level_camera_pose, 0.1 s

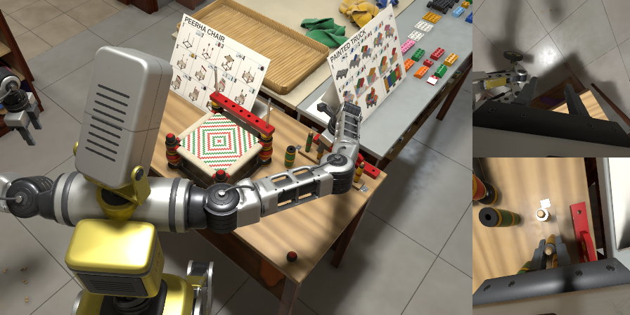R 297 1104 921, -19 97 17, 66 0 75, 18. L -609 957 850, 0 100 0, 1 0 100, 54. Base. Camera 1899, 0 78 62, 100 0 0
R574776480481597517566500575018 L348739462500600500501500600054 B500500500

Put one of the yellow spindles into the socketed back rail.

R574773480481597517566500575000
